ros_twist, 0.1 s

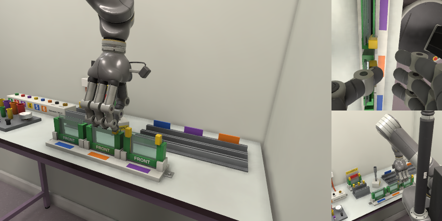R 422 88 139, -10 -3 -99, -95 -29 10, 15, tips 0 -18 173, 30 21 178, 0 21 178, -30 21 178. Camera 120 -325 328, 76 57 -30, 62 -78 7

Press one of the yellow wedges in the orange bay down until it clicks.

twist: {linear: {x: -0.001, y: 0.000, z: -0.026}, angular: {x: 0.00, y: 0.00, z: 0.00}}
gripper: {position: 0.023}
thumb: {thumb_x: 0.000, thumb_y: 0.000, thumb_z: 0.000}
index: {index_x: 0.000, index_y: 0.000, index_z: 0.000}
middle: {middle_x: 0.000, middle_y: 0.000, middle_z: 0.000}
ring: {ring_x: 0.000, ring_y: 0.000, ring_z: 0.000}
